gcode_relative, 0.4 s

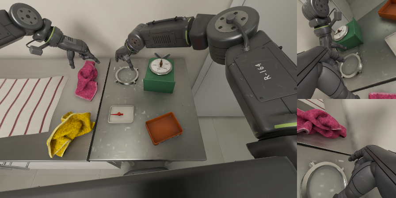R 627 56 91, 1 1 -100, 66 75 1, 61, tips 13 -11 103, 13 89 104, 5 37 62, -9 34 56, -18 33 50. L 554 199 177, 0 0 -100, -19 98 0, 60, tips 13 10 103, 13 -89 104, 5 -36 63, -8 -34 56, -18 -33 50. Base. Head -6 57. Camera 124 -6 546, 54 -6 -84, -11 -99 0

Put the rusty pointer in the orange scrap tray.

T1 G91 G1 X-0.7 Y-1.3 Z18.3 A0.0 B0.0 C0.0 S36.1
T1 M100 (thumb) 0.4 17.5 -10.5
T1 M100 (index) 0.1 -19.0 -11.9
T2 G91 G1 X-2.1 Y-51.5 Z-10.5 A0.1 B-8.1 C-3.9 S59.8
